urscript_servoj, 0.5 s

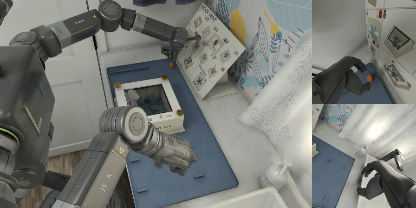R joints 119 60 -97 121 79 -80 62, 437 -226 266, 0 0 -100, 100 0 0, 38, tips 16 20 125, 24 74 125, 6 73 125, -10 40 66, -21 40 59. L joints 96 38 -121 53 76 -85 116, 570 484 52, 0 0 -100, 14 -99 0, 37, tips 15 -21 124, 24 -73 125, 7 -73 125, -10 -40 66, -22 -39 60. Torso joints 347. Base. Camera 354 -525 822, 9 67 -74, 99 -12 2
servoj([2.0836, 1.0397, -1.6935, 2.1104, 1.3789, -1.4006, 1.0870]) # right
rq_move(153) # right
set_thumb([0.016, 0.020, 0.125]) # right
set_index([0.024, 0.074, 0.125]) # right
set_middle([0.006, 0.073, 0.125]) # right
set_ring([-0.010, 0.040, 0.066]) # right
set_little([-0.021, 0.040, 0.059]) # right
servoj([1.6671, 0.6592, -2.1120, 0.9171, 1.3262, -1.4861, 2.0215]) # left
rq_move(158) # left
set_thumb([0.015, -0.021, 0.124]) # left
set_index([0.024, -0.073, 0.125]) # left
set_middle([0.007, -0.073, 0.125]) # left
set_ring([-0.010, -0.040, 0.066]) # left
set_little([-0.022, -0.039, 0.060]) # left
set_torso([0.347])
set_base([0.000, 0.000, 0.0000])

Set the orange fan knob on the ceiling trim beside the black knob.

servoj([2.0829, 1.0386, -1.6933, 2.1097, 1.3790, -1.4009, 1.0878]) # right
rq_move(152) # right
set_thumb([0.016, 0.019, 0.125]) # right
set_index([0.024, 0.074, 0.126]) # right
set_little([-0.022, 0.040, 0.058]) # right
servoj([1.6290, 0.6460, -2.1052, 0.8903, 1.3207, -1.4623, 2.0276]) # left
rq_move(157) # left
set_little([-0.021, -0.039, 0.059]) # left
set_base([0.000, 0.000, 0.0001])
